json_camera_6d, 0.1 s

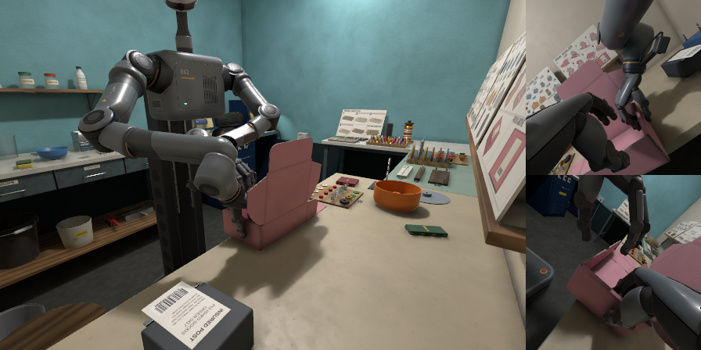R -42 149 678, 5 94 34, 60 -30 74, 18, tips 18 33 126, 25 68 126, 6 67 127, -14 64 122. L -83 51 746, 34 94 3, -72 24 65, 59, tips 17 -9 124, 27 -84 125, 6 -85 125, -16 -85 121. Base. Camera 1204, -1 -96 -30
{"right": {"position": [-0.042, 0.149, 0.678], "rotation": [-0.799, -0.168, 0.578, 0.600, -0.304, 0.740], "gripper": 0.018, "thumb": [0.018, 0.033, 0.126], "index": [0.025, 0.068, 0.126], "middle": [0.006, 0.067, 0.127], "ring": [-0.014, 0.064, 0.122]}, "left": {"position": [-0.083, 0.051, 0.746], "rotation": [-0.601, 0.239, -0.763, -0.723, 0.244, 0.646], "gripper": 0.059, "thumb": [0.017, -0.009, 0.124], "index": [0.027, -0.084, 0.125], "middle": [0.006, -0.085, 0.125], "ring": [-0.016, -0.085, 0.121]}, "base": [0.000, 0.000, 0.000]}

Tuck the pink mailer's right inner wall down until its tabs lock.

{"right": {"position": [-0.042, 0.147, 0.677], "rotation": [-0.799, -0.171, 0.577, 0.596, -0.356, 0.720], "gripper": 0.003, "thumb": [0.018, 0.046, 0.122], "index": [0.024, 0.062, 0.125], "middle": [0.006, 0.062, 0.125], "ring": [-0.013, 0.059, 0.121]}, "left": {"position": [-0.083, 0.050, 0.746], "rotation": [-0.601, 0.239, -0.763, -0.723, 0.244, 0.646], "gripper": 0.059, "thumb": [0.017, -0.009, 0.124], "index": [0.027, -0.084, 0.125], "middle": [0.006, -0.085, 0.125], "ring": [-0.016, -0.085, 0.121]}, "base": [0.000, 0.000, 0.000]}
